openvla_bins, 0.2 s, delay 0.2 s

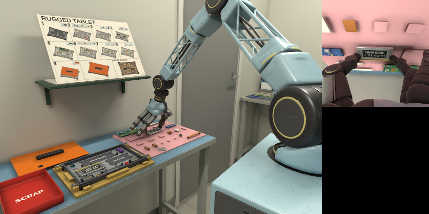R -43 114 1226, -20 86 46, -75 17 -64, 82, tips 0 -54 176, 30 124 157, 0 52 178, -30 125 156. Base. Camera 461, 0 -97 -25

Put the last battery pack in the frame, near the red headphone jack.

128 128 128 128 128 128 97 128 129 128 128 128 128 128 127 128 128 127 129 128 128 128
